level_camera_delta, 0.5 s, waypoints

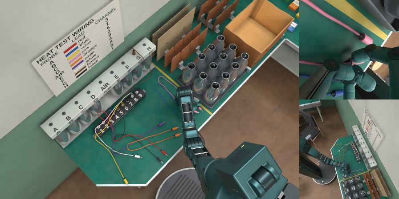R 254 1498 565, 53 82 -21, 60 -53 -60, 24, tips 0 29 105, 11 7 135, -16 9 136. Base. Camera 1505, 1 92 39, 100 -1 0

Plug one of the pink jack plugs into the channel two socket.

R500476500500500500485t500499499i489493490m513492490
